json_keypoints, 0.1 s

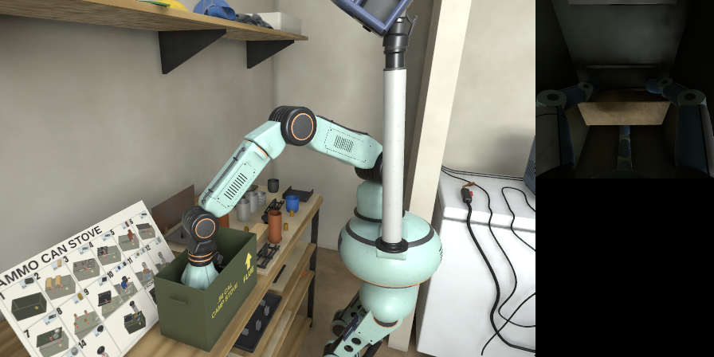R 359 516 31, 0 12 -99, -86 51 6, 82, tips 0 -47 146, 38 20 146, -49 28 148. Base. Camera -66 1107 659, 35 -87 -34, -93 -37 0
{"arm": {"points": [359.7, 502.1, 150.1, 403.1, 490.5, 27.7, 315.2, 542.1, 34.2], "thumb": [0.0, -47.4, 145.9], "index": [38.1, 19.7, 145.8], "middle": [-49.5, 28.0, 147.6]}, "base": [0.0, 0.0, 0.000]}

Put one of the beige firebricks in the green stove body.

{"arm": {"points": [359.6, 503.8, 150.9, 409.3, 488.7, 28.0, 309.1, 547.4, 35.4], "thumb": [0.0, -49.2, 146.0], "index": [42.2, 24.0, 147.0], "middle": [-61.5, 36.0, 145.6]}, "base": [-0.2, 0.1, 0.000]}
